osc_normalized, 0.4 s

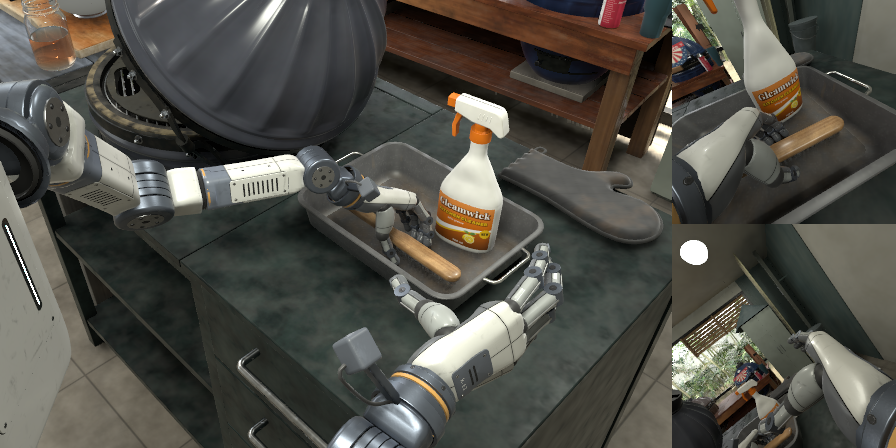R 505 98 325, 4 100 -8, 96 -1 28, 96, tips 15 -23 118, 21 117 118, 4 117 119, -13 117 115, -28 114 95. L 492 454 26, 31 -25 -92, -79 -60 -10, 50, tips 15 -14 125, 21 -79 125, 3 -78 125, -13 -78 122, -28 -81 109. Camera 383 -371 781, -1 76 -65, 100 1 0

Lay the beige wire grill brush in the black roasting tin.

[0.000, 0.000, 0.000, 0.000, 0.000, 0.000, -1.00, 0.000, 0.000, 0.000, 0.000, 0.000, 0.000, 0.000, 0.000, 0.000, 0.000, 0.000, 0.000, 0.000, 0.000, 0.000, -0.015, 0.003, 0.199, -0.001, -0.001, -0.007, -0.29, -0.001, 0.044, 0.000, 0.000, -0.046, 0.000, 0.000, -0.054, -0.001, 0.000, -0.050, 0.000, -0.002, -0.048, -0.005]
